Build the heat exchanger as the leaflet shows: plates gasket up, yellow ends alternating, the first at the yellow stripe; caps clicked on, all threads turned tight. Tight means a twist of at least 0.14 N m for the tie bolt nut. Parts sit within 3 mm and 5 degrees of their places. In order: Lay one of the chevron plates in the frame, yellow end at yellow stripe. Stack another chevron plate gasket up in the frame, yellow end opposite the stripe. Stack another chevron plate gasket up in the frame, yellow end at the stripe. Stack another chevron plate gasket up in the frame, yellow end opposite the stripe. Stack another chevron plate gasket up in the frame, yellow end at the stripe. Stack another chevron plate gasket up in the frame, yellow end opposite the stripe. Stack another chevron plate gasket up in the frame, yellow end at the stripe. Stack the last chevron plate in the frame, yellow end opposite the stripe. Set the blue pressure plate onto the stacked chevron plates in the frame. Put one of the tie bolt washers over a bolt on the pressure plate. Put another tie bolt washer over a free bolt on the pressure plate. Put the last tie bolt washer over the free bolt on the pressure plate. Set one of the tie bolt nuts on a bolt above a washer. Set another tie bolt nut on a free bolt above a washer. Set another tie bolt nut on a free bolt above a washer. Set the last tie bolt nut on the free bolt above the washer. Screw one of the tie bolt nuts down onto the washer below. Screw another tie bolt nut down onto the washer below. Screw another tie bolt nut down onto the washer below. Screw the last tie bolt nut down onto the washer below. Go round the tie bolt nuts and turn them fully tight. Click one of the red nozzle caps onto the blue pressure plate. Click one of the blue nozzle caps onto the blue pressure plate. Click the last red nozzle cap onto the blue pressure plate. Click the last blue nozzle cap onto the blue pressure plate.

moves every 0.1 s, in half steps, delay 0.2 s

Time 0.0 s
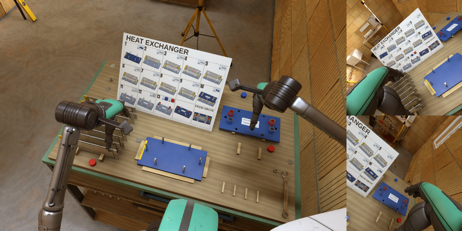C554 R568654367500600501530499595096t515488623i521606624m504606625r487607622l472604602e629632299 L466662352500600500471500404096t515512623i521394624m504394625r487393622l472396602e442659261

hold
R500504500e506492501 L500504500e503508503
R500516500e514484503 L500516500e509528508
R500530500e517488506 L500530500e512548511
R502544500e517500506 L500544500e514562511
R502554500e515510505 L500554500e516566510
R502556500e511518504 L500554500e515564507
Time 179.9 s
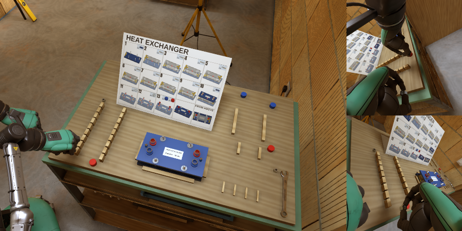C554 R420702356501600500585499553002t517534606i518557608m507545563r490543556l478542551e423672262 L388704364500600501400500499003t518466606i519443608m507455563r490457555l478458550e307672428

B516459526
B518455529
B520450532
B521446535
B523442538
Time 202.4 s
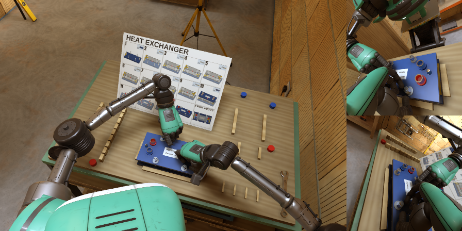C554 R521710348500600501427499568010t517529606i518565608m506543574r490540566l478539559e603674278 L503711374500600501469499595010t518471606i517435608m506457574r490460566l479461560e432675352

hold
R492500510 L498498508
R481500514 L493498515
R470500496 L474500505
R467500471500500498500 L458500487e449502499
R489498457 L468500467
R511498459t505502499 L496498460
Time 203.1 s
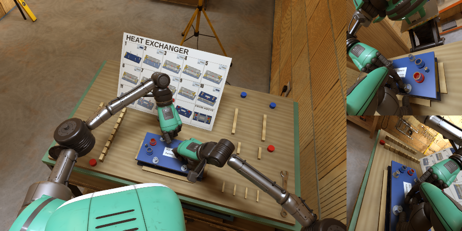C554 R518710350500600501427499568011t516528607i518565608m506543574r490540566l478539559e602675282 L502711376500600501469499595010t518471606i517433608m506457574r490460566l479461560e431675352

R534500493t502501499 L529498478
R539500527 L547500508
R517502545 L530502533t499500500
R484502537t499500500 L507502542t494500500
R466502505 L477502522t493499499
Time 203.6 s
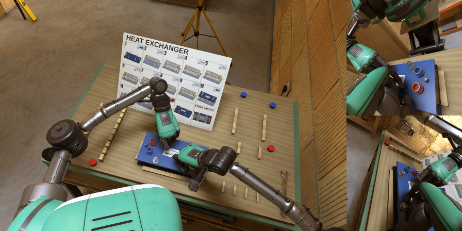C554 R521710347501600501427500568011t518529606i517566608m506543574r490540566l478539559e603675278 L502711371500600501469499595011t526472607i517435608m506457574r490460566l479461560e430675352

R463498472 L455498492t498500500
R487496456 L466498466i500501500
R511496459t504501500 L495498458t501500500e474504498
R536498495t502501500 L529500478
R539502527 L547500508
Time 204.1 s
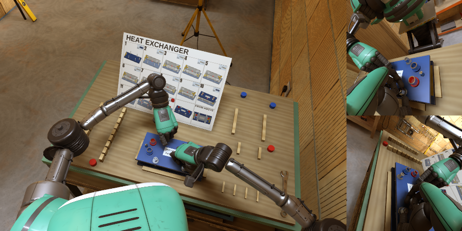C554 R517710344500600501427500568011t516528606i518565608m506543574r490540566l478539559e603675278 L498711372500600501469499595010t517471607i517435608m506457574r490460566l479461560e425677352

R517502545e491496521 L532500533
R484502535i500498499e484498537 L507500542t494500500
R466500505e487500530 L475502521t494499500
R463498472 L455498492t498500500
R487498456 L466498466t500499500
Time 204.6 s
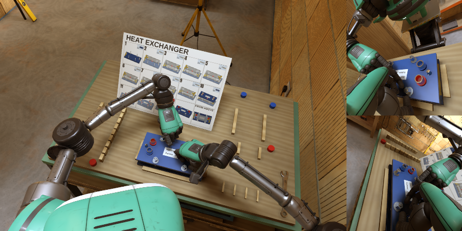C554 R520711350500600501427500568010t518529607i518565608m506543574r490540566l478539559e602675280 L503711375500600501469499595011t518471606i517435608m506457574r490460566l479461560e432675352

R512498462t503502499 L495498458t501500500
R536500495 L529500478
R539500527 L547500508
R517500545 L532500533
R484502537 L507502542
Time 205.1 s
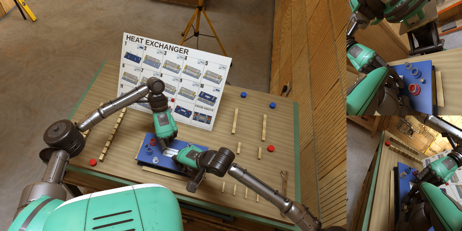C554 R520710344500600501426499568012t518529607i518567608m506543574r490540566l478539559e604674277 L500711370500600501469499595011t521472607i517435608m506457574r490460566l479461560e428676352

R464502505 L473502521t495498499
R463498472 L455498492t499499500e451500500
R487496456 L468496467
R513496460 L497496458t501500500
R536498495 L529498478
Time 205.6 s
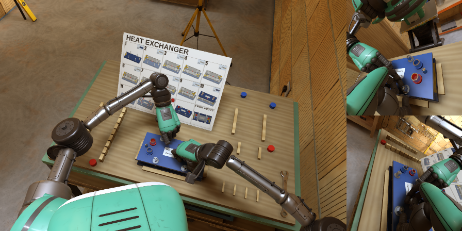C554 R517711347500600501427500568012t516527607i517565608m506543574r490540566l478539559e602675280 L498712374500600501469499595011t517471607i517434608m506457574r490460566l479461560e426676352

R539502527 L547502508
R517502545e492496519 L530502533
R484504535e484498537 L507502542t494500500
R466500505 L477502522t493499500
R463498472 L455500492t498500500
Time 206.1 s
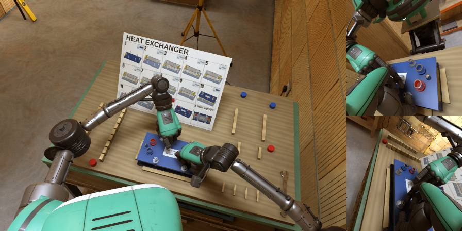C554 R521710348500600501426500568011t518529607i517566608m506543574r490540566l478539559e603675278 L502711372500600501469499595011t523472607i517435608m506457574r490460566l479461560e430675352

R487496456 L468496467
R512498462 L496496460
R536500495 L529500480
R539500527 L548502506
R525502536 L534502524
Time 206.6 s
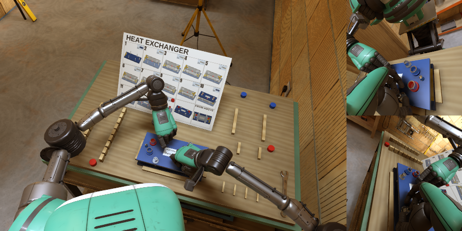C554 R517710344501600501427500568011t518529607i517565608m506543574r490540566l478539559e603674278 L498711370500600501469499595010t517471607i517435608m506457574r490460566l479461560e425677352

R503502523i500497499 L515502526t495498499
R494500509i500499500 L501500515t496498499
Lt499499500
hold
Lt501500500
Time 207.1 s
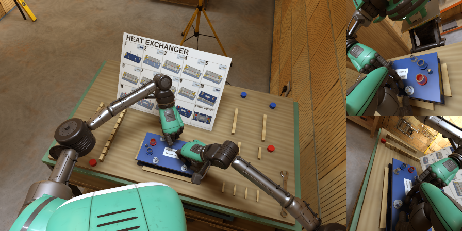C554 R522711349500600501427500568010t518529606i517565608m506543574r490540566l478539559e603675279 L504712374500600501469499595010t517471606i517435608m506457574r490460566l479461560e432676352

L500500502
hold
R497500503 L499498506
R487498512 L496498511
R474498505 L482500508e487492501
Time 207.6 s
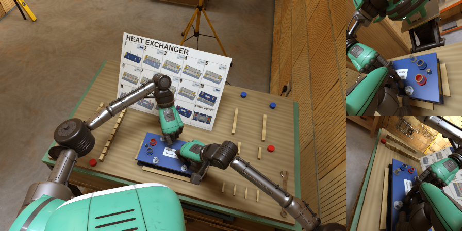C554 R521710349500600501427500568010t518529606i517565608m506543574r490540566l478539559e603675279 L503711374500600501469499595010t518471606i517435608m506457574r490460566l479461560e432675352

R465500482 L462500496
R477500462 L464498478
R499500455 L482500461
R523496476t503502499 L513498466
R541498511 L543500491
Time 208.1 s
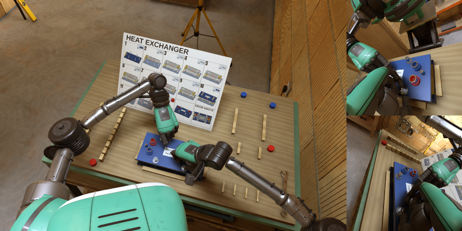C554 R517711347500600501427500568012t515528607i517565608m506543574r490540566l478539559e602675281 L499712374500600501469499595010t518471606i517434608m506457574r490460566l479461560e426675352

R529502535e499494504 L544500515
R503504546 L523502527t496500500
R472502525t500499500 L509502524t493500500
R461500490 L501502513t494499499
R475498462 L498498502t498500500
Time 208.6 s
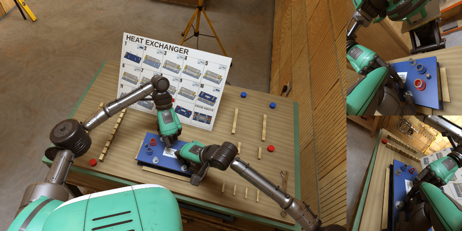C554 R520710349500600501426500568010t518529606i517565608m506543574r490540566l478539559e603674279 L503711372500600501469499595011t521472607i517435608m506457574r490460566l479461560e431676352

R500498453 Lt499500500
R524498474t503502499 Lt501500500
R538500512
R530500531
R512502529
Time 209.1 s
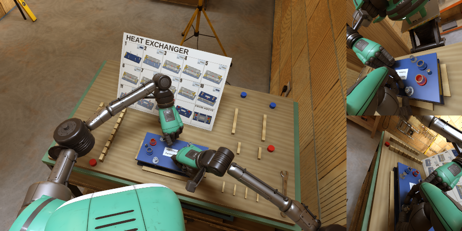C554 R519710344500600501426499568012t518529606i517567609m506543574r490540566l478539559e604674276 L503711374500600501469499595010t517471606i517435608m506457574r490460566l479461560e432675352

R495500515
hold
R496498499
hold
hold
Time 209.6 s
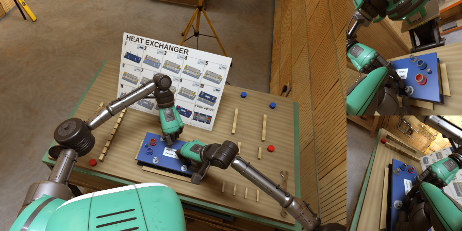C554 R521710349500600501427500568010t518529606i517565608m506543574r490540566l478539559e603675279 L503711374500600501469499595010t517471606i517435608m506457574r490460566l479461560e432675352

hold
R492500509
R481498514
R470498496
R467500471
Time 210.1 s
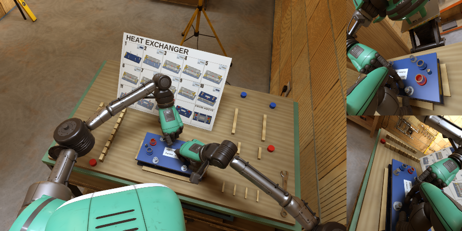C554 R519710350500600501427500568010t518529606i517565608m506543574r490540566l478539559e602675281 L503711374500600501469499595010t517471606i517435608m506457574r490460566l479461560e432675352

R489500455t502500500
R512500455
R529498488t507501500e515490466
R536500522t501500500
R525502536
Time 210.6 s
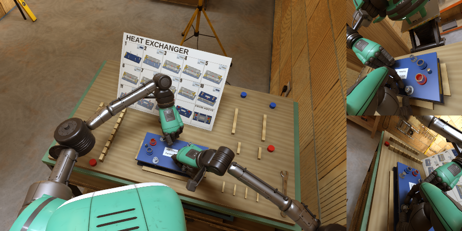C554 R519710343500600501426499568011t518529606i518567609m506543574r490540566l478539559e604674277 L503711374500600501469499595010t517471606i517435608m506457574r490460566l479461560e432675352

R505502526t499500500
R494500511
hold
hold
hold
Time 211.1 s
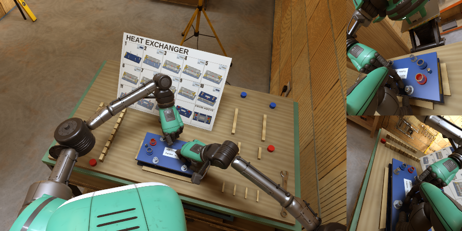C554 R522711349500600501427500568011t518529606i517565608m506543574r490540566l478539559e603674279 L504712374500600501469499595010t517471606i517435608m506457574r490460566l479461560e432675352

hold
hold
R492500490500538500500 L491500496500476500500
R485502483500572500500t500501500i500497500 L481502492500456500500t500498500i500503500
R484500486502560500500t500504500i501495500 L481502494500464500500t500495500i501505500e446506497
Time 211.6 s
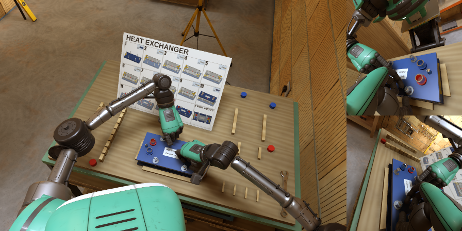C554 R521711348500600500434500575010t518529606i517565608m506543574r490540566l478539559e603674279 L503712374500600501464499593010t517471606i517435608m506457574r490460566l479461560e429676352

R491498494i501495500 L492500498i501505500
R500500500500506500500t500504500i501495500 Li501505500
R504502501498504500500i500495500 L504502501500504500500i500505500
R500500500498504500500t500502500i500495500 L502500500t500499500i500500499
R498498498500504500500t500501499i500497498 L500500500500504500500t500500499i500503498
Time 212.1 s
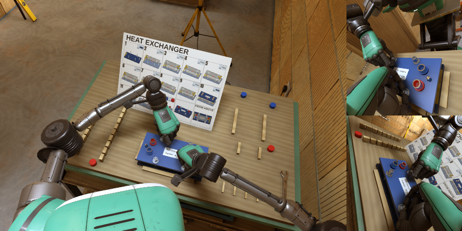C554 R519711346500600501456499590003t518533607i519559608m506543574r490540566l478539559e602674280 L501712373500600501449499586003t518466606i518440608m506457574r490460566l479461560e423676351

R500500498500504500500t501509494i502490493m500500498r500501498l500500498 L498500500500504500500t501492495i502510494m500500497r500500498l500500498
R500500498500508500500t502516490i504484488m500500497r500500497 L500500498500510500500t502485490i504517489r500500497
R500500498500528498500t502518489i504482487m500500497r500500497l501500497 L500498498500538500500t502483490i504519488m500500497l501500497
R500498498500552498500t502519489i504480487m500500497r500500497 L499498496500570500500t502481490i504520488m500500497r500500497e564476506
R500498498500566500500t503519489m500500497r500500497l501501498 L499498496500588500500m500500497r500500497l501499497e571452503
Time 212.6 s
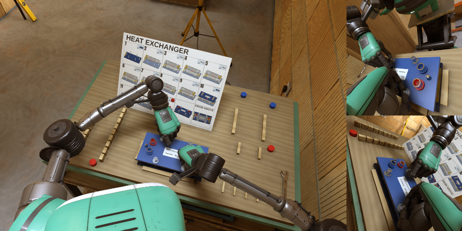C554 R519711346500600501467500594001t517534606i518558608m506543571r490540563l478540557e602674282 L501712373500600501462499592001t518466605i518442608m506457572r490460564l479461557e427676352

R500498498500570500500m500500497r500500497l501501498 L499498496500588500500t501481489m500500497r500500497e564442497
R500500498500570498500i504480486m500500497r500500497l500500498 L498498498500560500500t502481488i504519486m500500497r500500497l500500498
R498500498500566498500m500500497l500500498e459496559 Lm500500497r500500497l500500498
R498500498498544500500m500500497r500501497l500500498
R498498500498518500500 Lm500500497r500499498l500499498
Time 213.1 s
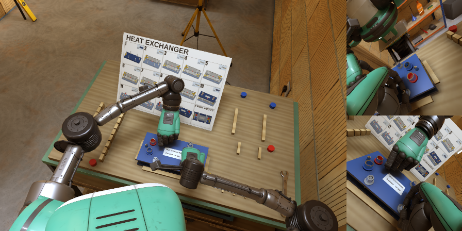C554 R519711346501600501521499598001t517534606i519557609m506543567r490540560l479540554e595675292 L501712373500600501519499598001t518466606i519443609m506457567r490460560l479460554e440667352

Rm500501498l500501498
Rt503518489i504481487m500501498r499501499
R500500500 Lm500499499r499499499l500499499
Rt504518489r499501499l500501499
R498500500500498500500t502510495i502489494 Lt500489494i502512493r500500499e496492499
R497500497500494502500t500501500i500499500r501500500l500499500 L496500499500494500500t500499500i500501500m500501500r501501501l500501501
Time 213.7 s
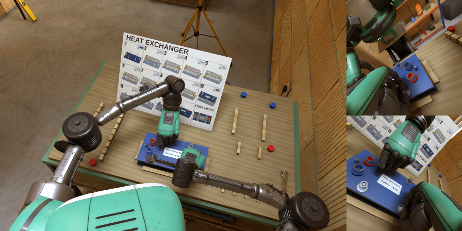C554 R519711346501600501534499594002t517534606i519557609m506544563r490542557l478542551e592674297 L501712373500600501519499598002t518466606i518442609m506456563r490459557l478459551e440667352

R497500497500490502500t500499500i500501500m500500501l500499501 L496500501500490500500t500501500i500499500m500501501e487488501
R497500497500486502500t500498500i500502500 L496500501500484500500t500502500i500498500e487488503
R498500500500468500500t500497500i500502499 L498498502500468500500t501503501i500498500
R500500502500436500500t500497500i500502499 L500498502500438500500t501503501i500497500
R500500502500412502500t500495500i499507499m500499503r500498502l501499502 L500500502500416500500t500504500i499493499m500500503r500500502l500500502e424504502
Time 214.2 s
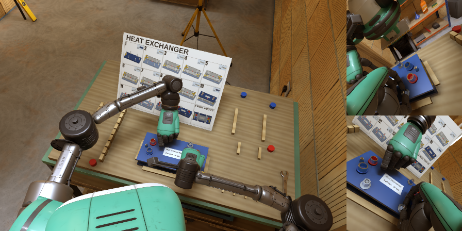C554 R519711346500600501525499597004t517533606i519560609m506544564r491542557l478541552e593675296 L500712373500600501510499600004t518468607i518441609m506457564r491460558l478460552e438665352

R500500500500404502500t501498500i499505499m500500506r499499506l501498503 L500500502500406500500t499502499i499494499m500500506r499500504l501501504
R500498502500402502500t501505500i500494500m500499510r499499509l501498508 L500498502500406500500t499494499i501506499m500500509r499500508l501501507
R500498502500402502500t500505500i500495500 L499500504498406498500t500494500i501506500
R500498502501420504500t500505500i500495500l500500504 L501498504498422498500t500496500m500499504
R500498502501460504500t500503500i500500499 L502498502500460498500t500498500i500500499l500500501
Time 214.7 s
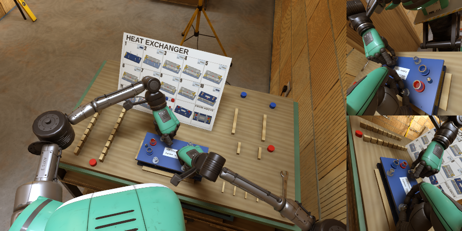C554 R519711346501600500441501581004t517532607i518560609m506543573r490540565l479539559e603674280 L500712373499600500432499573003t518467607i518439609m506457573r490460565l479461559e415666351

hold
R500500500500502500500t501503497i502493496m500500499r500500499l500500499 L500500500500502500500t500500499
R500500500500504500500t502510493i503486492m500500497r500500497l501500498 L500500500500504500500t500497497i501508497m500500499r500500499l500500499
R500500500500506500500t502517489i504481488l501500497 L500500500500506500500t501489492i502515492m500500497r500500497l500500497
R500500498500520500500m500500497r500500497e502490498 L500498498500520500500t502483489i504519488l501500497
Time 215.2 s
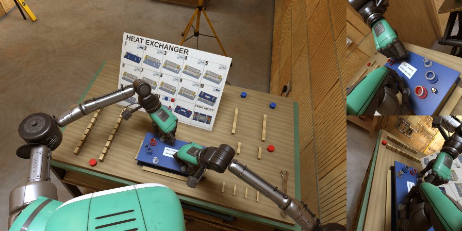C554 R519711347499600500428499570001t518535606i519558607m506543573r490540565l479539559e603675279 L501712374499600500420499561002t518465606i518440608m506456574r490460566l479461560e411667350

R501500496500546500500t502518489i503481488m500500497r500500497l501501497 L498498498500546500500m500500497r500500497
R503500497500568498500m500500497 L498498498500566500500t502482490i504520488m500500497r500500497l501499498e561500511
R503500497500576498500t503518489m500500497r500500497l500500498 L499498496500574500500m500500497l500500498
R502500498500578498500m500500497r500501497l500500498 L499500496500576500500t501482489i504520487m500500497r500500497l500500498
R500500498498578500500 L497500495500576500500m500500497r500500497l500500498e573492503
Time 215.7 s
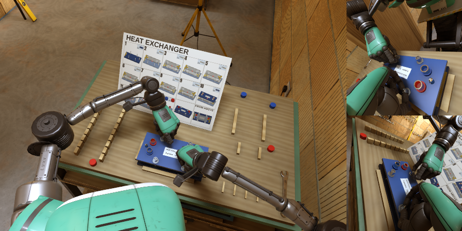C554 R519711346500600501457499590001t517535606i518559608m507543569r490540561l479540555e603673280 L501712374500600500446500584001t519464606i518441608m507456569r490460562l479460556e419667352

R500500498500578500500m500500497r500501497l500501498 L497500495502576500500
R500500498500578498500 L495500495502576500500m500500497r500499497l500499498
R500500498500564498500 L495500495500562500500e550486496
R498500498500534500500m500501498r500501499l500501499 L497500497500534502500
L496500499i504519486m500499498r500499499l500499499
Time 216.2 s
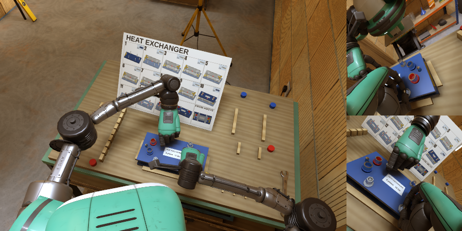C554 R519711346500600501525499597001t517534606i518558608m507543565r490541557l479540552e595675294 L501712373501600500510500599001t518465606i519442608m507456565r490459558l479460553e437666352

R500500498498502500500
Rt504519488m500501499r500501499l500501499
Lr499499499l500499499
R500500498500498500500t502512494i503487493 L496500499t501488493i502513492r500499499
R500500498500494500500t500502499i500498499m500499500r500500501l500499501 L494500499500496500500t500498499i500502499r500501500l500501500
